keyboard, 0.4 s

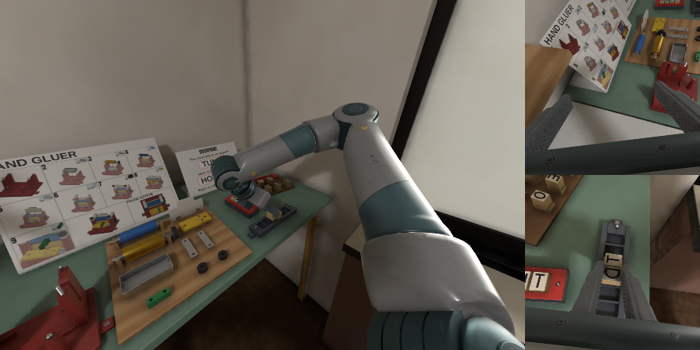R 34 381 516, 46 76 45, 70 0 -72, 27. L -634 111 120, 23 67 70, 93 7 -37, 128. Base. Head -38 25. Camera 435, 0 43 90, 100 0 0

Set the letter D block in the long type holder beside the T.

R> d1 f5 w1 x27
